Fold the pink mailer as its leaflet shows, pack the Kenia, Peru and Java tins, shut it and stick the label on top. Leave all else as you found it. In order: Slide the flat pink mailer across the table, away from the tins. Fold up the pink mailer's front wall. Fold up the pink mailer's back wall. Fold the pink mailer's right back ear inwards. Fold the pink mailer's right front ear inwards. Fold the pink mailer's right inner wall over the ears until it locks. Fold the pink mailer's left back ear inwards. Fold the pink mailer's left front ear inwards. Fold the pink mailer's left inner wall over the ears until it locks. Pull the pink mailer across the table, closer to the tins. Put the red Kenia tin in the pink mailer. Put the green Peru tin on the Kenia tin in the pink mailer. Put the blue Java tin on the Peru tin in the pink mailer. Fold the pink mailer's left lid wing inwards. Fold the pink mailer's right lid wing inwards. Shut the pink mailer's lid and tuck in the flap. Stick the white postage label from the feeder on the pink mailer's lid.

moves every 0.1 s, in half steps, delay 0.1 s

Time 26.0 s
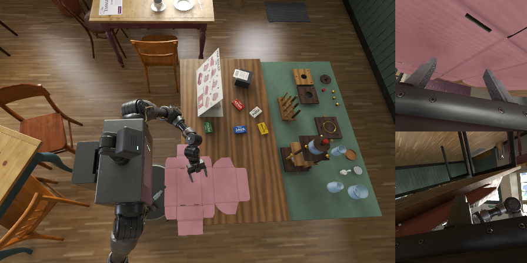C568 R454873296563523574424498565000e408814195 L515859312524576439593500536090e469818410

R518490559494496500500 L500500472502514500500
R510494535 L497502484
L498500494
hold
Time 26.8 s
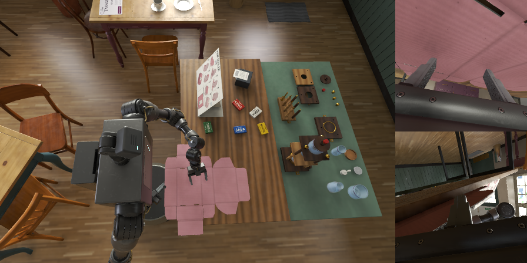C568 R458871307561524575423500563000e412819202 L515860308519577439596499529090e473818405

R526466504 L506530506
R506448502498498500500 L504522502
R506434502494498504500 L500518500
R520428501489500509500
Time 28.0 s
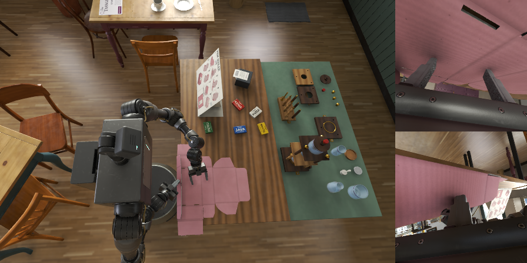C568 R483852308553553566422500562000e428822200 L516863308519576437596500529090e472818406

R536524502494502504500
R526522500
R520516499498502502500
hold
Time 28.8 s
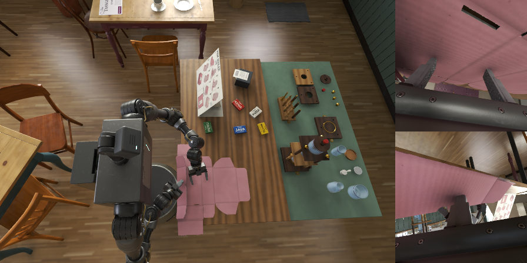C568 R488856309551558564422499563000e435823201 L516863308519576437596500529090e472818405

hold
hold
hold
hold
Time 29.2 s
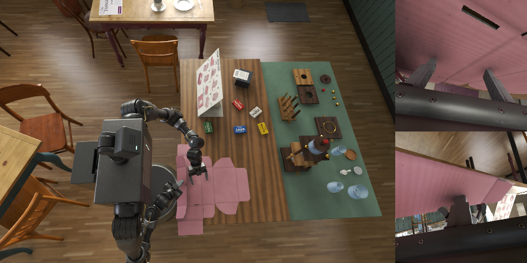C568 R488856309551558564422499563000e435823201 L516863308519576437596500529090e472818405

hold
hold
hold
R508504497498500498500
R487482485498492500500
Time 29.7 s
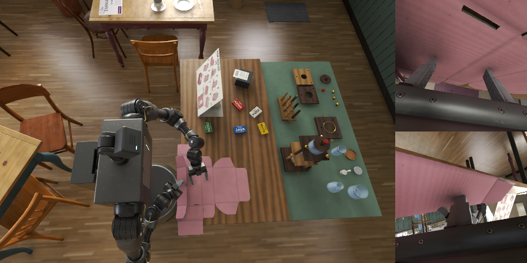C568 R488856309551558564422499563000e435823201 L516863308519576437596500529090e472818405

R466456468498488502500 L500514500
R467436458498490502500 L500498500
R480434463498494500540e498476460 L498478504500498500500
R501454478498488496540e542474463 L489466523487490491500
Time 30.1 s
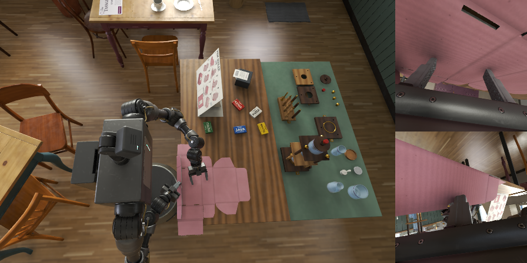C568 R482848304546559566418500558000e434819194 L516863308519576438596500529090e472818406

R512480493496478494540e585466457 L479462551471480484500
R518498497494474494540e609460459 L468458572459476485500
R518502497494474496540e613454463 L467448578450478493500
R522506493494474498540 L475446577448482503500
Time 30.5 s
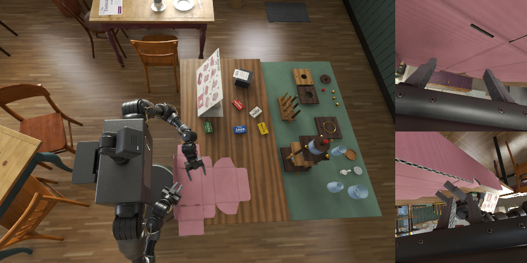C568 R484841301540559570412504547029e447813186 L512856317531563429592499539090e455819418

R524508494494474498540 L485448573449488513500
R531516492494472500540 L500460570449492521500
R533520492494472502530 L512470569450496527500
R539528490492472504500 L524482568452502531500
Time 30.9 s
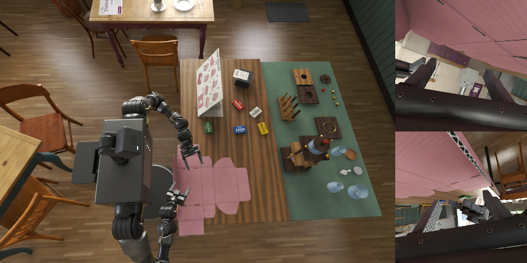C568 R489843300528561574405507530087e467803182 L509846331535539415587521545090e439812433

R539536490492472505500 L536490564458510533500
R535542490492474505500 L544500561464518536500
R527544490492476507500 L548506559472526536500
R519542489492482507500 L545510553484536533500
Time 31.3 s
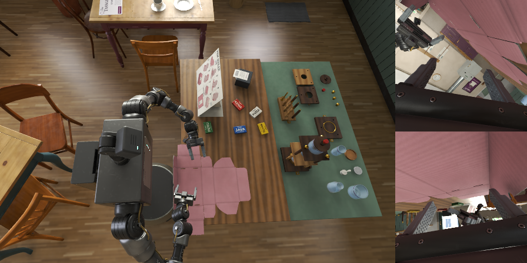C568 R496849298512565575401506511102e482796182 L515844345523518404580552529090e445808437

R515540491492486505500 L539510545498542528500
R508538495494490506500 L530512538515544521500
R506532496494492506500 L518512529523542515500
R502520498 L509508519520530507500
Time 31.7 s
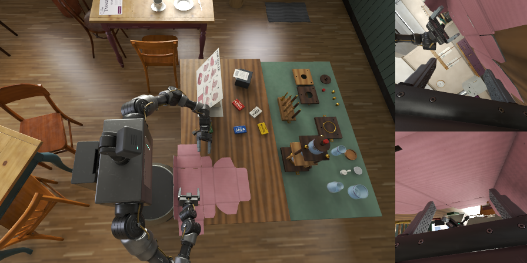C568 R499858296501570572400502500102e487795186 L523846354494516401572569507090e473799433

hold
hold
hold
hold
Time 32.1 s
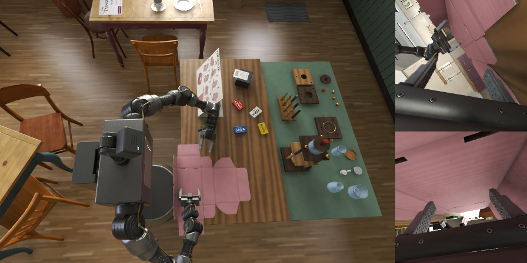C568 R500860296499571571400500498102e488795187 L525847357481524405571571504090e485792430

hold
hold
L500500498
hold
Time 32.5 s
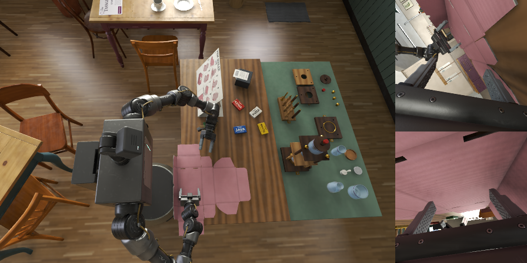C568 R500860296499571571400500498102e488795187 L525847357481524405571571504090e485792430

hold
R500502498
hold
hold
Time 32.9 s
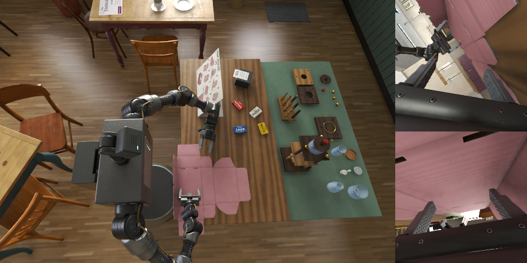C568 R500860296499571570400500498102e488795187 L525847357481524405571571504090e486792430

R492508502
R486516501500498500500
R488522501
R496520500
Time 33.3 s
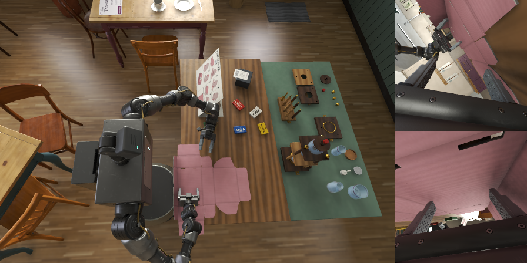C568 R498862296498571570400500498102e487796187 L525847357481524405571571504090e486792430

R500512500500500492500
R498510498499500482500
R498506498500502470500 L504500500
R498504498500502462500 L506500500
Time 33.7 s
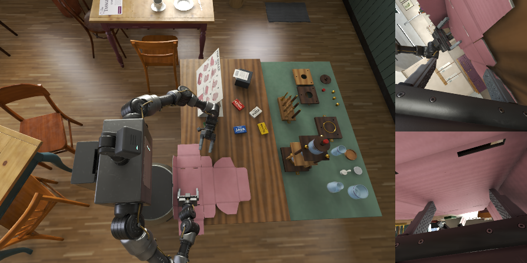C568 R497863296503570572400506497102e485797187 L525847357481524405571570504090e486792429

R498502496499500456500e447522485 L509512489
R500502496499500454500 L508524470
R504506496498502468500 L508522436
L510510408
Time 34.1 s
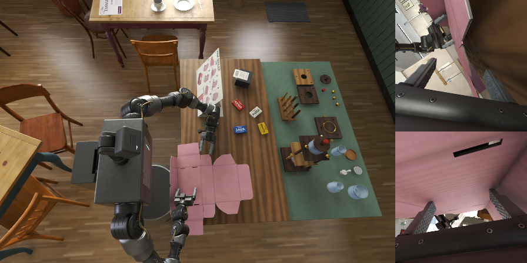C568 R496860296520565573405532498102e476800183 L526850353481524405571570503090e488793426

R510514497 L509500392
L508496400500498500500
R510514497 L504484434
R510514497496502496500 L501472476498496500500
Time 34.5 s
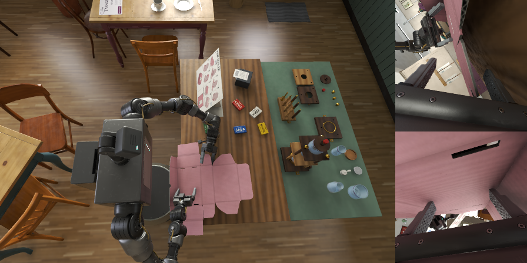C568 R495860296521565573406533498102e474801182 L527850333481524405571570504090e488800418

R512518499496502506500 L498474500498496494500
R514522499495500520500 L494488502499498488500
R516524499494500528500 L490498499497498482500
R514526497492500530500 L484504499497498478490e468508526
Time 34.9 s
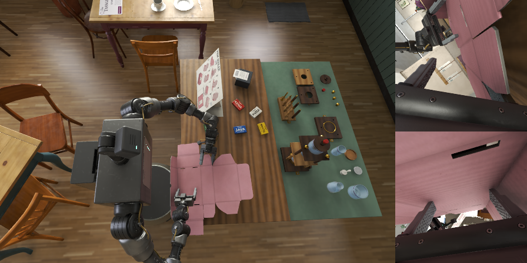C568 R496861296514567573403523498102e477800183 L526845331484524404575566504090e484802420

R508528497492502532500 L478508499498498472500
R504528496492502532500 L476512499498500468471
R502524496493500520500 L476510497498500464500
R502518496494500508500 L480506497498500462472
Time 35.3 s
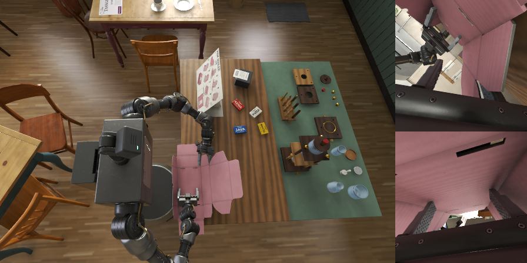C568 R498863296499569572400501498102e485797186 L522848332491526404586550505061e477804425

L482502495498500460500
R496516496 L484504497498500460473
L486504497498500460500
L492506498500500460485
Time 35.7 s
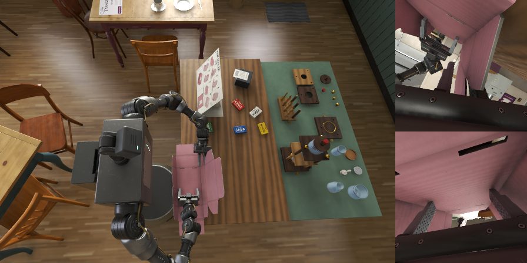C568 R498863296498570572400500498102e486797187 L519848331499526403597524506021e470805429

L498506498500502464500
L504506500502502470500
L504504500501502482500
hold
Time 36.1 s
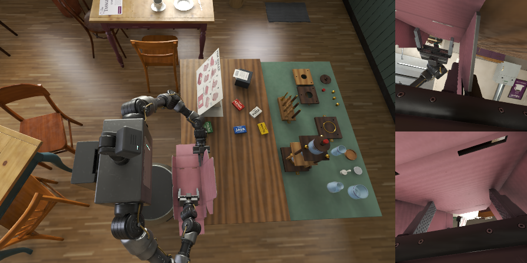C568 R498863296498570572400500498102e486797187 L520849331505526404600501506012e466806431

hold
L498502500500500500488
hold
hold
hold
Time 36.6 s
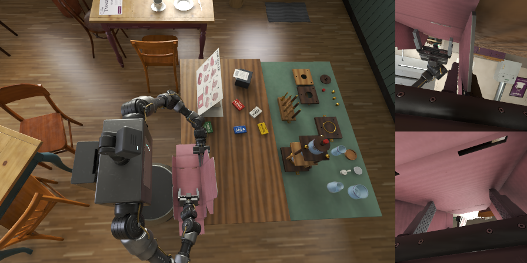C568 R498863296498570572400500498102e486797187 L520849331506526403600500506012e466806431

hold
L504504500
L504504500502500498500
L504506500508500498500
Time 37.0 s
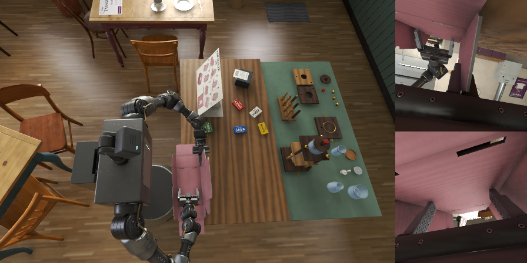C568 R498863296498570572400500498102e486797187 L519849331505525403600501505003e466806431

R500512496 L504510500516500499500
R500494496e510490499
R502474492498500500460
R514456465506504502460
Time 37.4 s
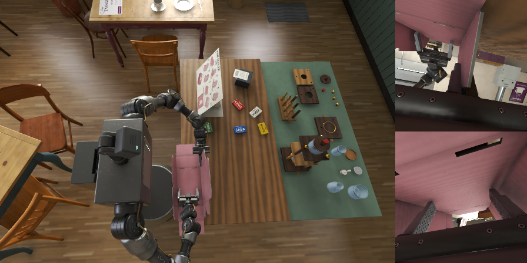C568 R497862296498571571400500498102e487797187 L519849331505530405600501505003e467805431

R520454429514508503460
R522456405518510503500
R516458401518508503460
R524456403516508501472
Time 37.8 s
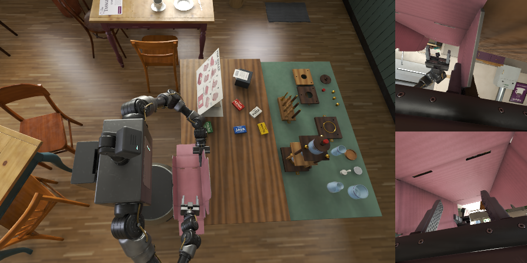C568 R501853281501564577400498503065e481787175 L519849331505531405600501505003e467805431

R538454408514508501500
R557456419514508499500
R576458433516510499500
R593468450516510497500
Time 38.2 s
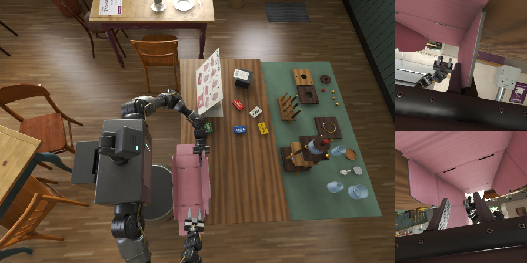C568 R510844263506556583400498508045e472774163 L519849331505531405600501505003e467805431

R602478464516512497500e520494505
R607494483516512495500
R602512496516512493500
R582536507518512493500
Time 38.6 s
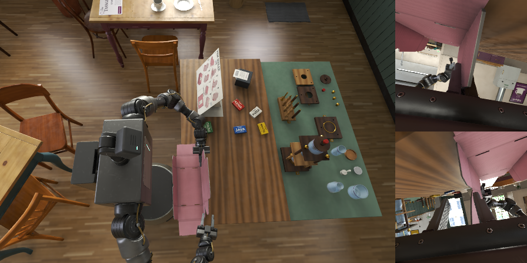C568 R530840257514546588401499516045e475773164 L519849331505531405600501505003e467805431

R554556509518510495500
R518562507516506497500
R494554504510504497500
R488534501506502498500
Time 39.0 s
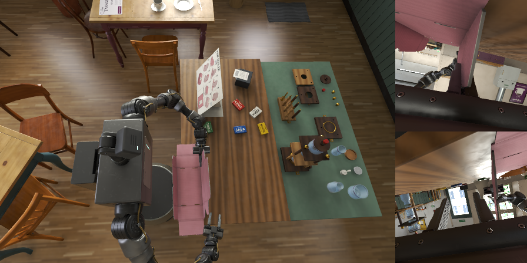C568 R538852258520534592402500521045e478785172 L519849331505531405600501505003e467805431

R494514500
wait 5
R502500502
hold
hold
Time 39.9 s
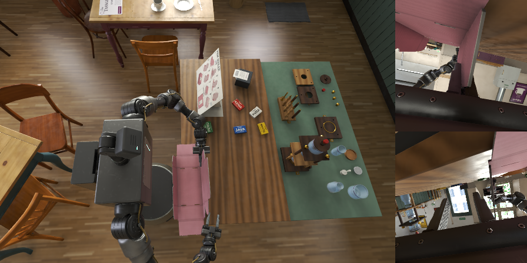C568 R537853258521533592402500522045e477787172 L519849331505531405600501505003e467805431

R502502502
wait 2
R468502492500498508511
R437502488499494514500
R426502497499492512500
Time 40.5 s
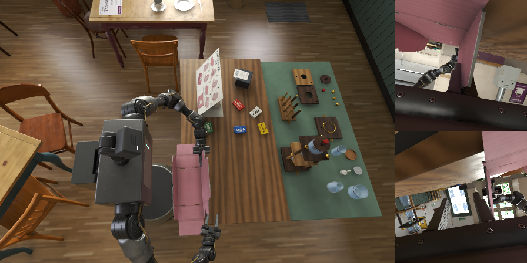C568 R533854258519534592402497521045e477786172 L519849331504531405600501505003e467805431

R439498518500492504500
R452498539500488500500
R462498556502482500500
R476498567502478500500
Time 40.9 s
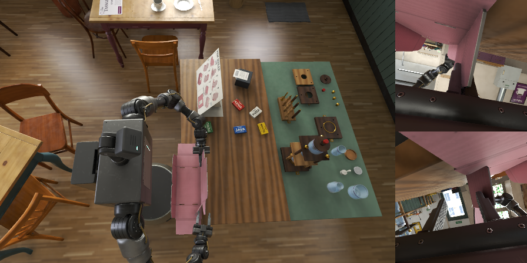C568 R521853262511534593401494514055e473785169 L519849331504531405600501505003e467805431

R488500571502476500500e550514537
R502502568502476502500
R515502557502478502475
R520502529500486500500
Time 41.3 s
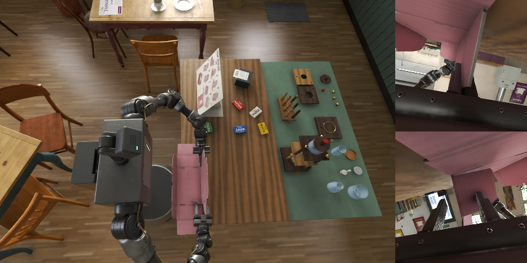C568 R519853275495533594400493497056e482788176 L519849331504531405600501505003e467805431

R520500503
R513502491
R506500494
hold
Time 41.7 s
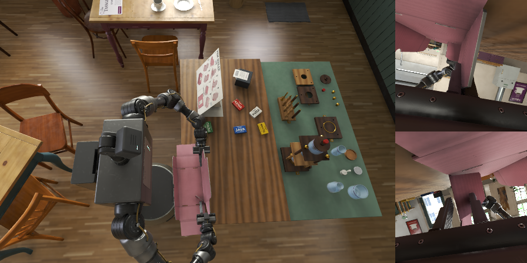C568 R522853277491533594400494493031e487788180 L519849331505531405600501506003e467805431

R502500500500500500469
hold
hold
L502508500
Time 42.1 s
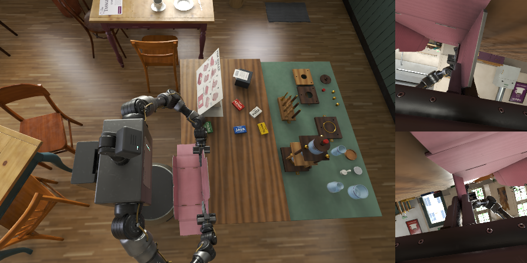C568 R522853277491533594400494493005e487788180 L519849331505531405600501506003e467805431

R502500500500502502525
hold
hold
hold
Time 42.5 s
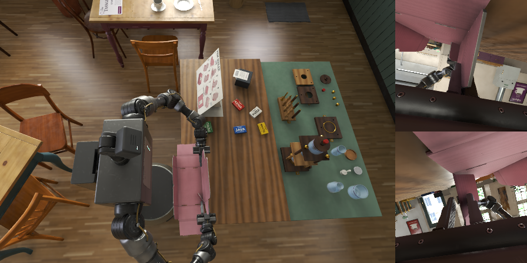C568 R522853276491533594400494493030e487788180 L519849331505531405600501506003e467805431

R500502494500500500526
R502502462498500500500
R501500426496500500500
R484494407494500496500
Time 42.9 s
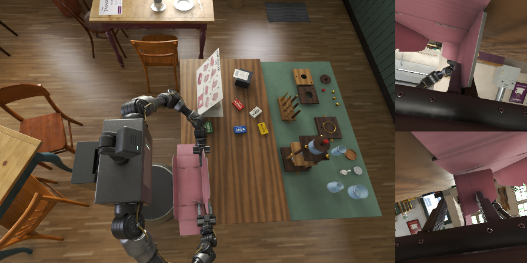C568 R523853272491534594400494493056e486787179 L519849331505531405600501505003e467805431

R460490407491500491500
R439490416491500487500
R428492427491500483500
R417496445493500480500
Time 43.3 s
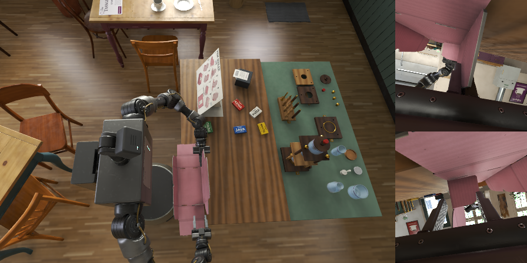C568 R514852254494540592400500494056e477778168 L519849331505531405600501505003e467805431

R408498460493500478500
R402502468495500476500
R402504472495500476500
R399508478497500480500
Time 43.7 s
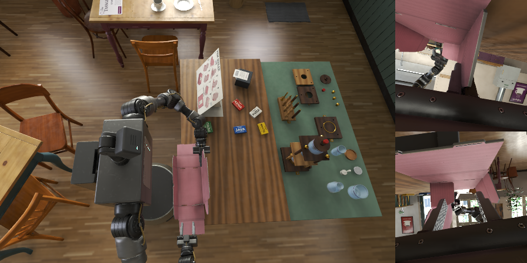C568 R495851245501544590402516494056e463770158 L519849331505532405600501505003e467805431

R401510486497500484500 L502508500502500498500
R402516498499500490500
R405520514e480502497
R421520547
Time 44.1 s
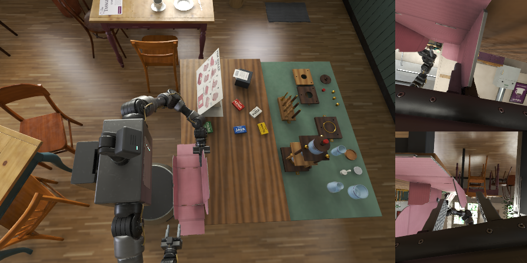C568 R475854243506546589404526493056e453765154 L519849331505532405600501505002e467805431

R451512573500500500510
R504500570500500504500
R549488553499500510500
R568484538499500518500
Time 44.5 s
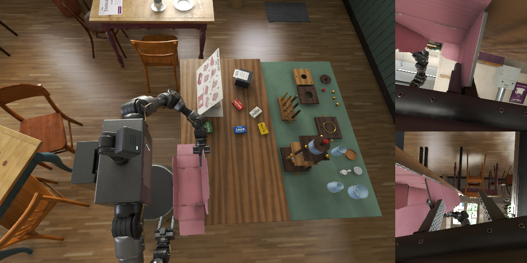C568 R468855255506545589403525494066e453771157 L519849331505532405600501505002e467805431

R560484536499500524500
R550488539499500518500
R542492539
R526496526
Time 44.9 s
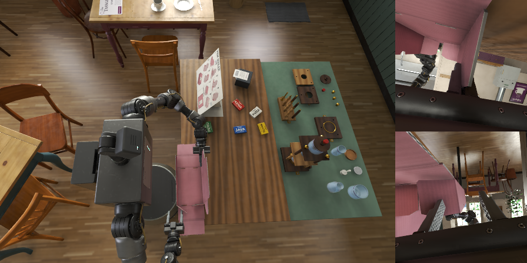C568 R479853263500547588401512494066e460774159 L519849331505531405600501505002e467805431

R511498511
L500508500
hold
hold
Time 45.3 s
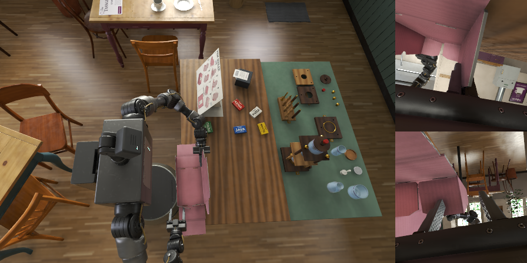C568 R482852265500547588401512493066e462776161 L519849331505531405600501506002e467805431

R513498523
R521498543
R519498557
R505500552500500500484
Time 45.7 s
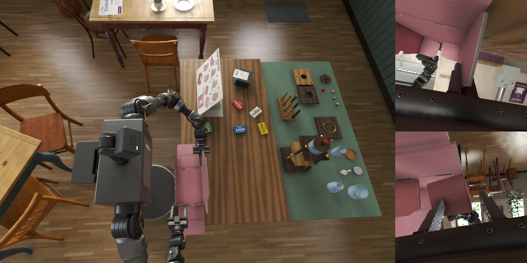C568 R484852271500546589401512494066e464779163 L519849331505532405600501505002e467805431

R495500548
R492500540500500500460
R490502527500500500463
R489502519
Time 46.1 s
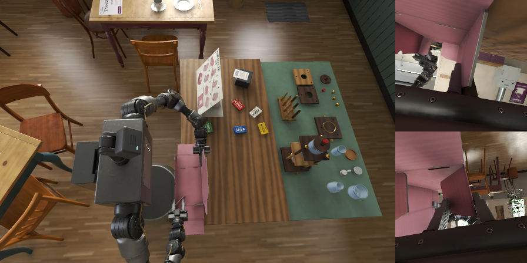C568 R483852279500546589401512494037e467785167 L519849331505532405600501505002e467805431

hold
hold
hold
R504500498500500500529
R509500487
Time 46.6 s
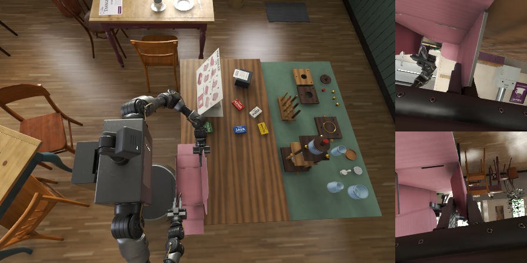C568 R482852281500546589401512493021e467786168 L519849331505532405600501505002e467805431

R514498467500500498540e501474486
R510498436501500484529
R504498410502500472500
R497500394501500478500
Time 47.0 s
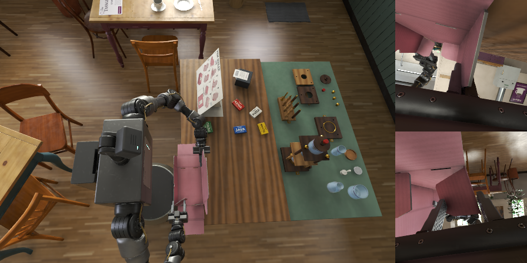C568 R484852275502546589402516494065e466782165 L519849331505532405600501505002e467805431

R496502396502502492460
R492506427511512513460
R488510463522526527460
R485512485532532536460
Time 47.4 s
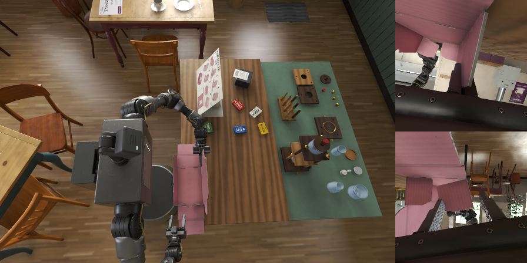C568 R482852255509541591402520500055e456772157 L519849331505532405600501505002e467805431

R487514487534536536460
R489514485534536534467
R489514485532536534500
R489516483532536532500
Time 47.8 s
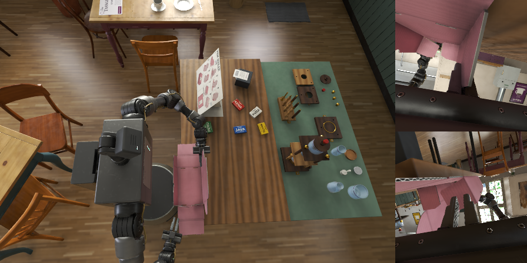C568 R480855252521526594403496523004e451777159 L519849331505532405600501505002e467805431

R491516481532538532500
R491518481534538532500
R491518481534540532500
R493520482532540532500
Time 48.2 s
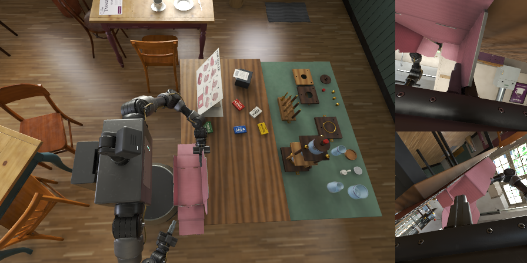C568 R478858248541512591415468542000e441786163 L519849331505532405600501505002e467805431

R495520480530540530500e436548536
R497522480530540530500
R497524480532542530500
R497526478530542532500
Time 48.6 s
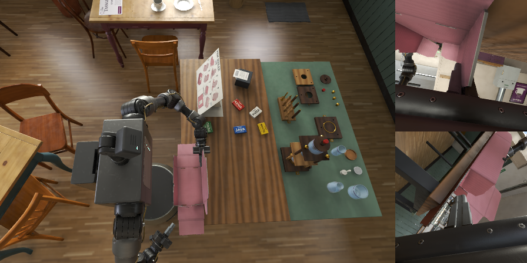C568 R476862244563504578439441552000e428796170 L519849331505532405600501505002e467805431

R499526478530540532500
R501526478530540532500
R501526478530542530500
R499526478530542532500
